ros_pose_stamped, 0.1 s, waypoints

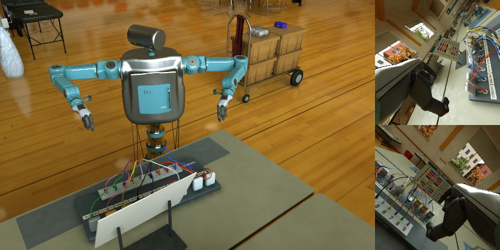R 471 -350 348, 33 16 -93, 84 39 37, 39, tips 15 10 115, 15 84 117, 6 44 74. L 470 330 338, 39 -7 -92, -79 48 -37, 40, tips 15 -9 116, 15 -84 117, 6 -44 74. Base. Camera 1916 -101 1244, -84 14 -53, 17 99 0
right_pose: {position: {x: 0.4713, y: -0.3505, z: 0.3485}, orientation: {x: 0.530, y: 0.827, z: 0.161, w: 0.099}}
right_gripper: {position: 0.0393}
right_thumb: {thumb_x: 0.0154, thumb_y: 0.0095, thumb_z: 0.1153}
right_index: {index_x: 0.0151, index_y: 0.0839, index_z: 0.1167}
right_middle: {middle_x: 0.0057, middle_y: 0.0437, middle_z: 0.0744}
left_pose: {position: {x: 0.4704, y: 0.3302, z: 0.3381}, orientation: {x: -0.493, y: 0.846, z: -0.132, w: 0.154}}
left_gripper: {position: 0.0399}
left_thumb: {thumb_x: 0.0153, thumb_y: -0.0090, thumb_z: 0.1159}
left_index: {index_x: 0.0154, index_y: -0.0840, index_z: 0.1166}
left_middle: {middle_x: 0.0063, middle_y: -0.0438, middle_z: 0.0740}
base: {forward: 0.0000, left: 0.0000, turn_left: 0.000}

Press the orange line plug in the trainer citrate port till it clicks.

right_pose: {position: {x: 0.4724, y: -0.3502, z: 0.3485}, orientation: {x: 0.529, y: 0.827, z: 0.163, w: 0.102}}
right_gripper: {position: 0.0397}
right_thumb: {thumb_x: 0.0144, thumb_y: 0.0096, thumb_z: 0.1154}
right_index: {index_x: 0.0151, index_y: 0.0834, index_z: 0.1159}
right_middle: {middle_x: 0.0067, middle_y: 0.0438, middle_z: 0.0737}
left_pose: {position: {x: 0.4708, y: 0.3503, z: 0.3475}, orientation: {x: -0.524, y: 0.831, z: -0.159, w: 0.103}}
left_gripper: {position: 0.0397}
left_thumb: {thumb_x: 0.0146, thumb_y: -0.0098, thumb_z: 0.1149}
left_index: {index_x: 0.0151, index_y: -0.0840, index_z: 0.1158}
left_middle: {middle_x: 0.0061, middle_y: -0.0440, middle_z: 0.0743}
base: {forward: -0.0004, left: 0.0003, turn_left: 0.000}
